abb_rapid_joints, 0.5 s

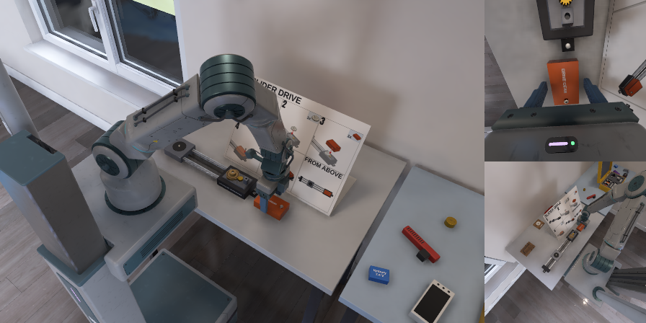R joints 80 44 38 128 -61 29 -82, 324 -286 36, 0 0 -100, 100 -1 0, 72. Torso joints 600. Base. Camera -325 -625 960, 57 39 -72, 57 -82 0
MoveAbsJ [80.1,43.6,38.4,127.9,-61.1,29.1,-82.0], vmax, fine, tool0;
g_MoveTo 72.4;
Set_torso [600.2];
Set_base [0.0,0.0,0.0];

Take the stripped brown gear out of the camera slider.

MoveAbsJ [80.6,32.8,47.9,135.4,-50.1,31.4,-81.2], vmax, fine, tool0;
g_MoveTo 50.3;
